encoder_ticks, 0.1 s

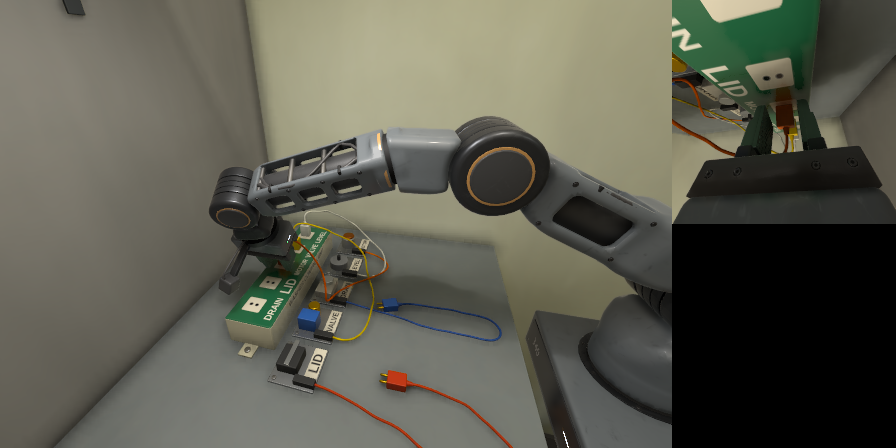R joints -6 55 52 -28 78 103, 666 -26 80, 0 -47 -88, 100 0 0, 33. Torso joints 412. Base. Camera 403 412 424, 27 -83 -48, -96 -29 -4
1982,2672,2636,1726,2939,3219,33,412,0,0,2048

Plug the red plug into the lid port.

1981,2669,2630,1726,2946,3216,46,412,0,0,2048
